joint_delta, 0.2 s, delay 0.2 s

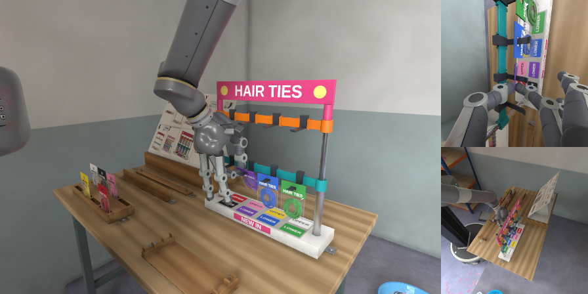R joints 65 66 54 125 -151 68 -89, 586 -218 151, 46 -39 -80, -70 39 -59, 0, tips 0 -13 176, 30 94 177, 0 10 178, -30 103 173. Torso joints 868. Base. Camera -41 -343 375, 93 26 -25, 26 -96 -1

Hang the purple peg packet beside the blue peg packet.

R500500500500500500500513t500493500i500522487m500507500r500513491 B500500500
